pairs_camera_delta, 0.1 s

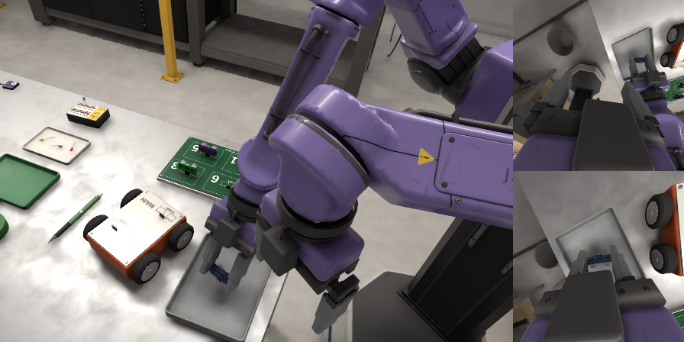R -61 173 651, -35 88 33, -80 -46 38, 44. L 44 127 444, -6 70 72, -57 -61 55, 94. Camera 639, 6 -70 -72

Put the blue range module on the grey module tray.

R: position x=+0 y=+2 z=+2 grip=-4 | L: position x=+0 y=+0 z=+0
